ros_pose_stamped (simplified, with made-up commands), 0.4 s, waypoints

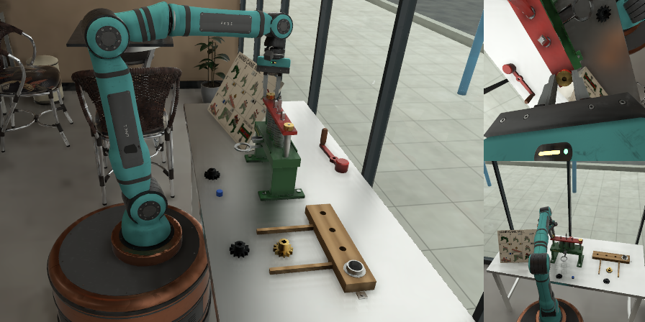R 509 77 265, -5 -20 -98, -97 24 1, 29. Base. Camera 156 -1301 810, 16 85 -50, 99 -16 5
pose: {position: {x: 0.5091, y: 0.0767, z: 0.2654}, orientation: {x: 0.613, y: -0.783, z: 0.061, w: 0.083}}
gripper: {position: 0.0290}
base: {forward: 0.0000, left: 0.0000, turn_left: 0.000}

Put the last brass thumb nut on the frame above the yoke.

pose: {position: {x: 0.5090, y: 0.0771, z: 0.2654}, orientation: {x: 0.613, y: -0.783, z: 0.061, w: 0.083}}
gripper: {position: 0.0402}
